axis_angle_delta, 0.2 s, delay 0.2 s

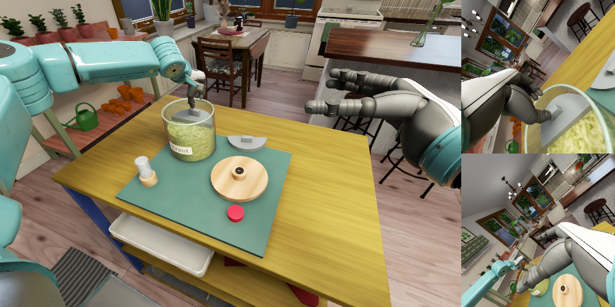R 400 27 407, 14 99 -7, 99 -15 -3, 96, tips 15 -12 123, 21 106 124, 4 106 125. L 629 409 200, 15 19 -97, -98 -6 -16, 37, tips 15 -20 125, 21 -72 126, 4 -72 126. Camera 104 36 531, 67 31 -67, 42 -91 0

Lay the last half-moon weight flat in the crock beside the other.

right position: 0.0 -0.1 0.0
left position: 2.3 -6.5 1.2; rotation: -0.84 0.31 0.45 9.3; gripper: 3.7; thumb: 0.0 -0.1 0.0; index: 0.0 0.0 0.0; middle: 0.0 -0.1 0.0
